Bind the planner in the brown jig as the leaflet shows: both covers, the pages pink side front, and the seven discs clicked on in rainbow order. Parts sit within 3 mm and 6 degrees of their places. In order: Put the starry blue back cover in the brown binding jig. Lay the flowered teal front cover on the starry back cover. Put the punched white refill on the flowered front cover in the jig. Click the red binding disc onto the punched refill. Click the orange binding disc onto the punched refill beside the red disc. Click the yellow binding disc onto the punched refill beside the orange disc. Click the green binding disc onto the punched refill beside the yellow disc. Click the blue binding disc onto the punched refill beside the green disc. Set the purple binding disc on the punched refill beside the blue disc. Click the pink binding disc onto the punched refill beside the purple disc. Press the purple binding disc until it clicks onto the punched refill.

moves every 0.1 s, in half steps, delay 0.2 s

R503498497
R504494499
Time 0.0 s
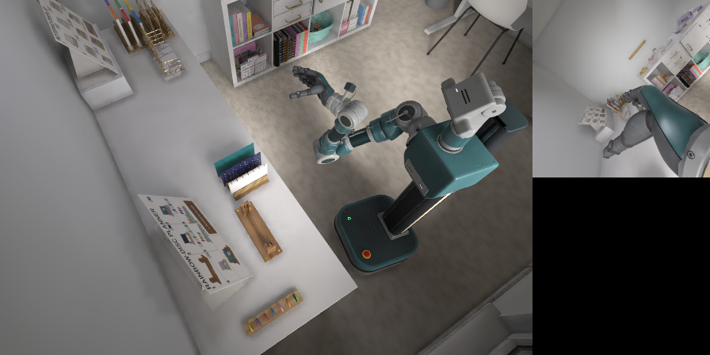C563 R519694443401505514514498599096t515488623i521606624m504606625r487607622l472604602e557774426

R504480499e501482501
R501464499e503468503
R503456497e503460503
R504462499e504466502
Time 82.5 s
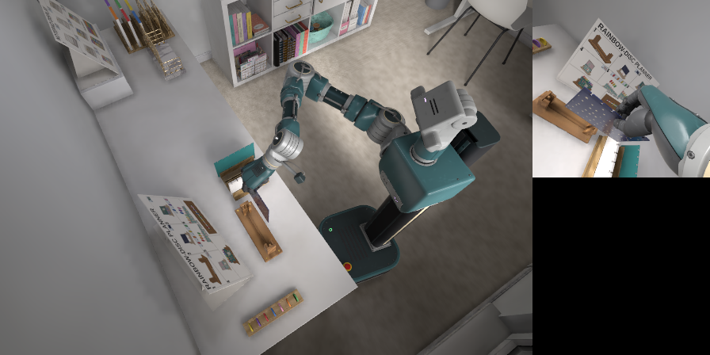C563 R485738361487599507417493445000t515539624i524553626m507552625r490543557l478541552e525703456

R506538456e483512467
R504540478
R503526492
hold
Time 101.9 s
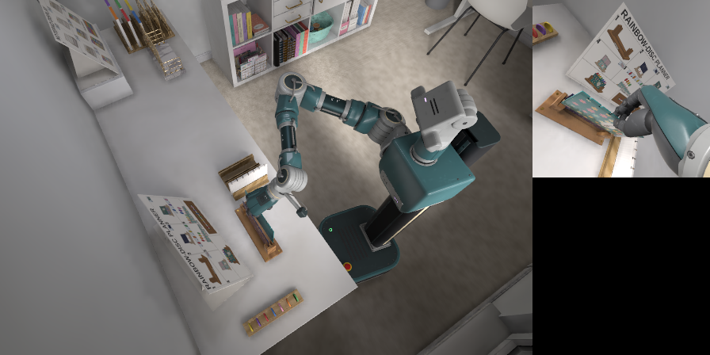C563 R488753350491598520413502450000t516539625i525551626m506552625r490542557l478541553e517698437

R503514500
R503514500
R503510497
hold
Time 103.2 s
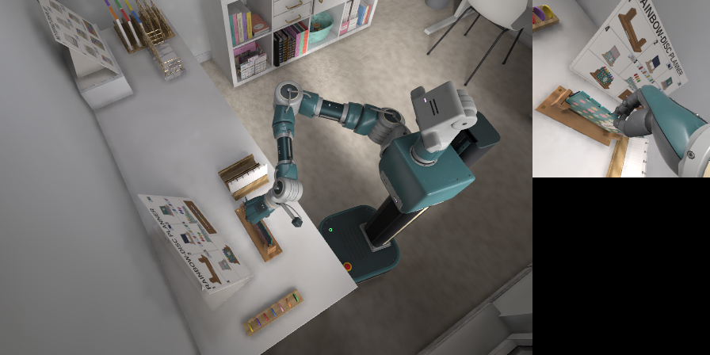C563 R487765349494597523413506452000t516539625i525551626m506552625r490542557l478541553e515703433

R503508497t501502500i500499500m500499500
R501502499t500499500i500501500m500501500
Rt500499500i500501500m500501500
Rt500499500i500503500m500502500
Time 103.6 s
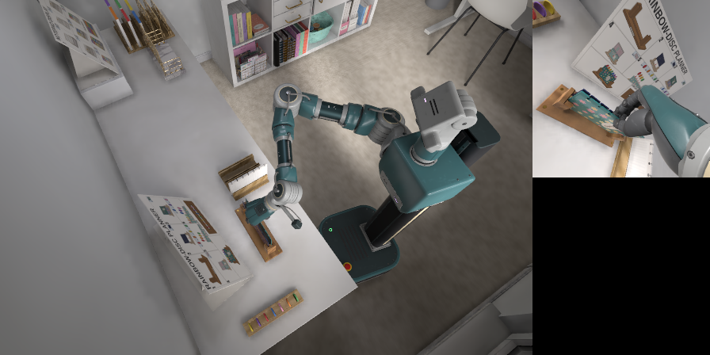C563 R487769349493597523412505452000t516538625i525552626m506553626r490542557l478541553e514706433

Rt500499499i501507501m500503500
Rt500495499i501510500m500506500r500499501l500500501
Rt500494499i500509499m500507500r500498503l500499504
Rt500497500i501512497r500497504
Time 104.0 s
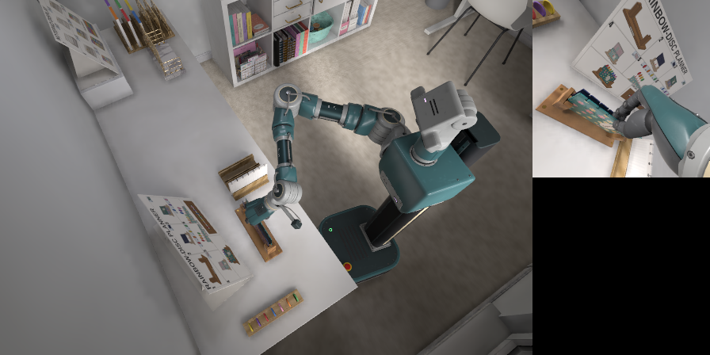C563 R487769349493597523412505452003t515536625i524552626m506555626r490542557l478541553e514706433

Ri500513498r500499506l500500503
Ri500512500l500500502
Ri500502502r500501503
Ri500495502r500500502l501500501
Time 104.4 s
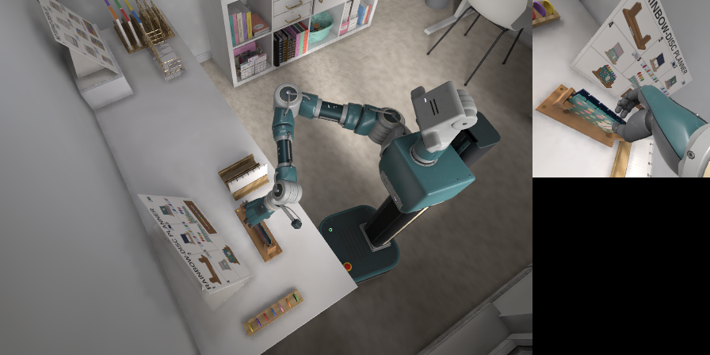C563 R487768349493597523412505452017t515532624i524565623m506562626r490540563l478540557e514706433

Rl501500501
Ri500496500r500500501
R503494500l500499501
R503470503500498500500e504480507
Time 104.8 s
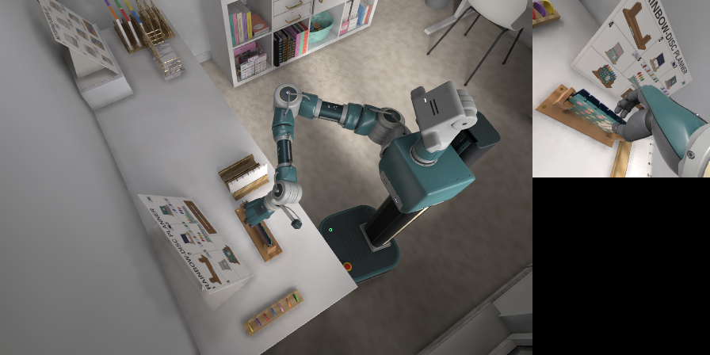C563 R487769349493597523412505452015t515532624i524563625m506562626r490540566l479540558e514706433

R501446507500492500500t500497500i500502500m500503500
R499448523500478500500
R497466538499462499500
R494484552499452499500
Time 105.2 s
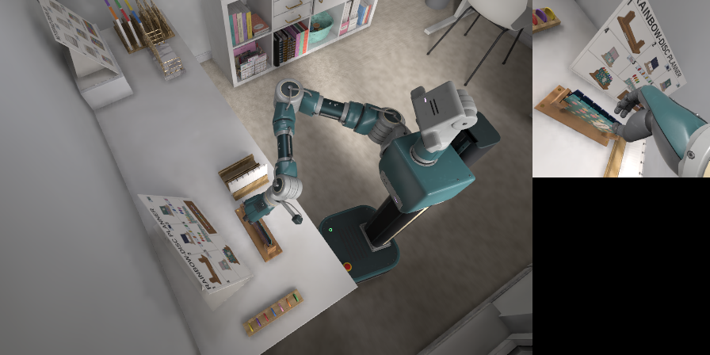C563 R487761350492597522415505448018t515531624i524563625m506563626r490540566l478539559e515702435

R492494556499446499500
R491498558499446499500
R491498558499444499500
R492498559499444499500
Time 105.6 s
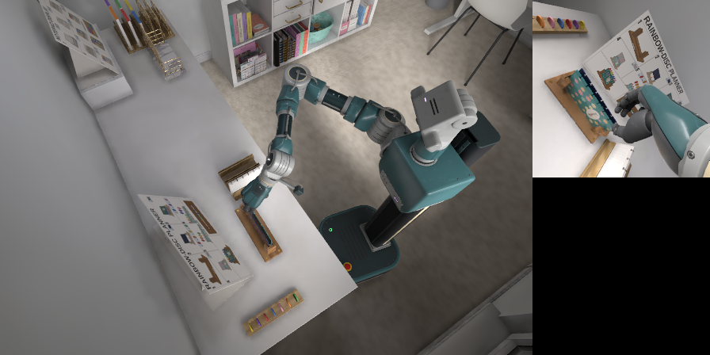C563 R485758362486597517439505421020t515529624i524564625m506565626r490540566l478539559e522703452

R491496558499444499500
R491496558499444499500
R491498558499444499500
R491498558499444499500e522510524
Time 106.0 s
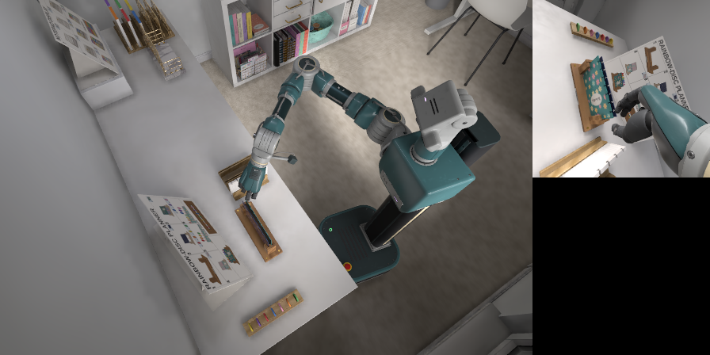C563 R482757374481598509476504403020t515529624i524564625m506565626r490540566l478539559e532706466

R491498558497444500500e514510515
R489494559497444500500e505510506
R491496558499444499500e500508500
R491500552499448499500e495506494
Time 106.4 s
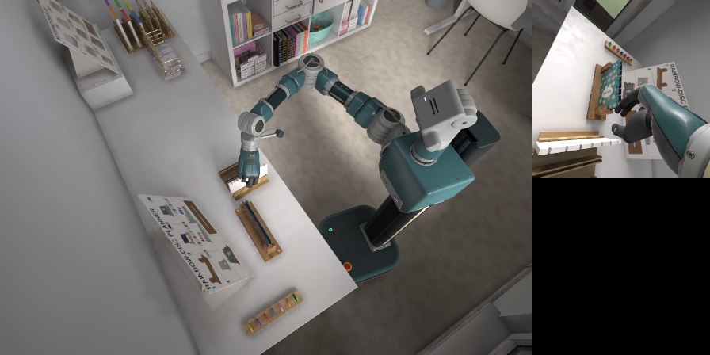C563 R479757387479598498516502401020t515529624i524564625m506565626r490540566l478539559e537709471

R491506544499456499500
R495518529500468500500
R498528515500482500500
R501522507
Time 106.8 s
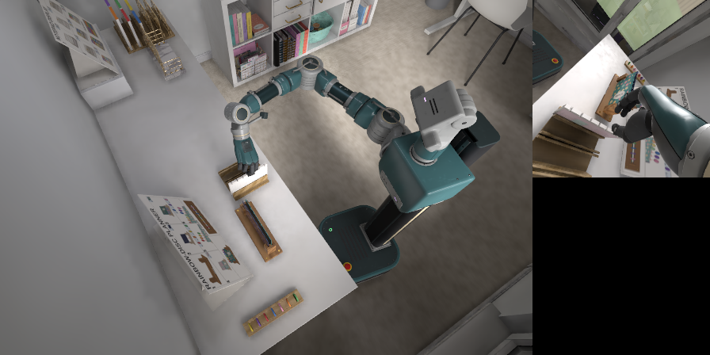C563 R477758397482598489549499413020t515529624i524564625m506565626r490540566l478539559e536710471

R503510503503498500500
hold
hold
hold
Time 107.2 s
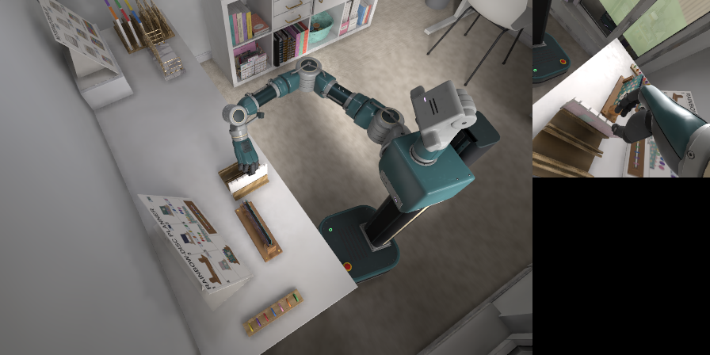C563 R476762399483598489554500416020t515529624i524564625m506565626r490540566l478539559e535712470

R503520497
R503540497
R501544499
R501536499
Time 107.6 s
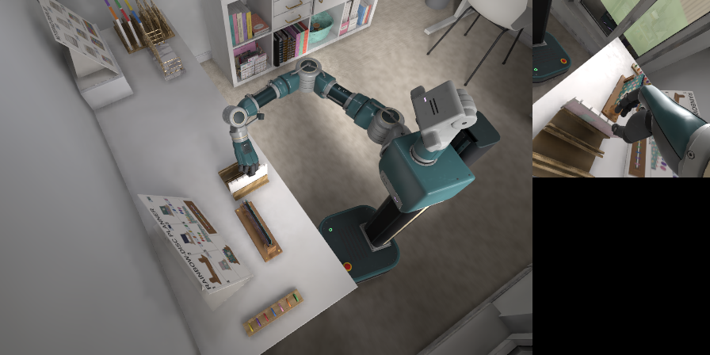C563 R477765399483598489554500416020t515529624i524564625m506565626r490540566l478539559e535712470

R504530499
R504526499
R504516499
hold
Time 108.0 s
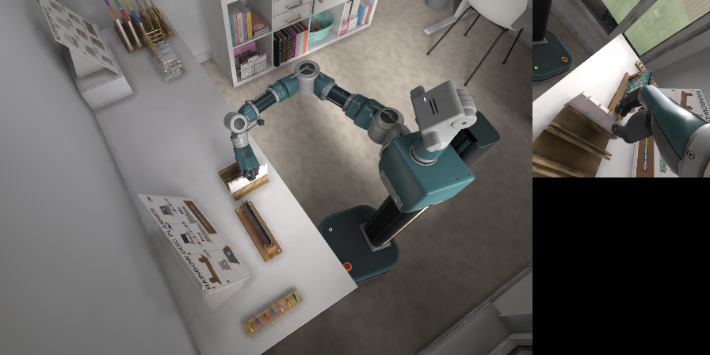C563 R476773399482598489554500416020t515529624i524564625m506565626r490540566l478539559e535715469

R501498499
Rt500504500i500498500m500496500
Rt500506500i500496500m500494500
Ri500495500m500494500
Rt500505500i500495500m500494499
